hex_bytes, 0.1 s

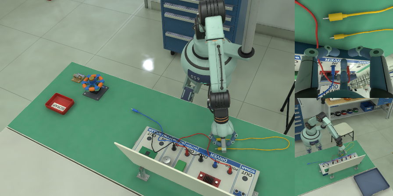R 231 1135 678, 11 94 -31, 78 -27 -56, 24, tips 0 -21 133, 17 10 133, -17 10 132. Base. Camera 1191, -7 75 66, 100 9 0

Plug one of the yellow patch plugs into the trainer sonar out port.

8257F781B8D785B6CBD4B800800800800800800800800800800800800
